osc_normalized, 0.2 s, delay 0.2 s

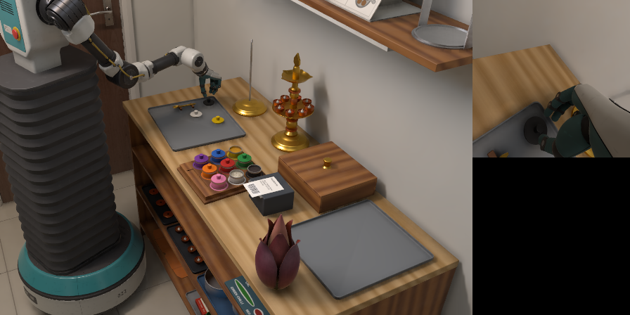R 603 -234 849, 0 0 -100, 100 3 0, 29, tips 15 25 124, 24 68 125, 6 69 125, -10 40 66, -21 39 59. Base. Camera -891 -1726 1924, 62 55 -56, 67 -74 2

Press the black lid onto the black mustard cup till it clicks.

[0.000, 0.000, -0.062, 0.000, 0.000, 0.000, 0.40, 0.000, 0.000, 0.000, 0.000, 0.000, 0.000, 0.000, 0.000, 0.000, 0.000, 0.000, 0.000, 0.000, 0.000, 0.000, 0.000, 0.000, 0.000]
